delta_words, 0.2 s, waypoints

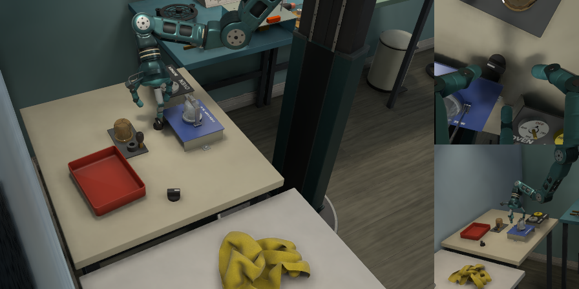R -163 823 1098, 1 100 0, -37 0 93, 77, tips 0 -47 152, 41 23 152, -41 24 152. Base. Camera 896, 2 67 75, 100 -4 0

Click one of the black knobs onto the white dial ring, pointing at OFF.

R right 2 down 3 near 4 ccw 1 open 1t500500500i500500500m500500500
